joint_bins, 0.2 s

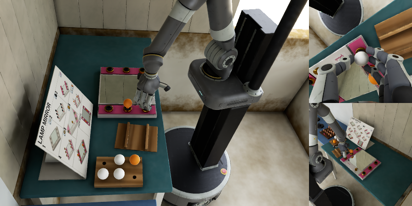R joints -9 16 -12 142 2 26 -59, 385 -18 934, 0 0 -100, 74 67 0, 39, tips 0 -29 175, 30 23 177, 0 34 179, -30 23 177. Torso joints 813. Base. Camera 745 837 1923, -29 -62 -73, -94 31 11

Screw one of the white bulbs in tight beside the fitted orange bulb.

105 129 103 129 150 129 197 41 128 127 129 128 129 129 128 130 129 128 129 129 127 128 128 128
